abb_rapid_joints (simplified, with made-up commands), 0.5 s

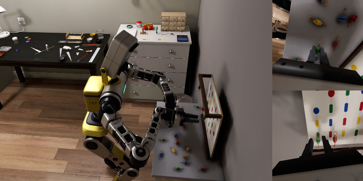R joints 70 50 -77 130 -4 -79 73, 533 -161 279, 99 0 -11, -2 99 -16, 30. L joints 65 18 -76 102 60 -98 -3, 417 21 61, 14 0 -99, 97 18 14, 14. Torso joints 310. Base. Camera 333 -1134 1205, -10 79 -61, 99 11 -3
T_ROB_R: MoveAbsJ [69.8,49.7,-77.1,129.5,-3.9,-78.6,73.3], v10, fine, tool0;
T_ROB_R: g_MoveTo 30.1;
T_ROB_L: MoveAbsJ [64.9,18.4,-75.8,101.7,59.8,-98.0,-2.6], v10, fine, tool0;
T_ROB_L: g_MoveTo 14.2;
Set_torso [310.4];
Set_base [0.0,0.0,0.0];

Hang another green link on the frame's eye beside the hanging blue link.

T_ROB_R: MoveAbsJ [74.3,51.1,-79.8,132.0,11.6,-81.9,55.4], v100, fine, tool0;
T_ROB_L: MoveAbsJ [70.8,20.9,-79.7,110.4,52.2,-96.9,-13.2], v100, fine, tool0;
T_ROB_L: g_MoveTo 9.6;
Set_base [-0.1,0.0,0.0];
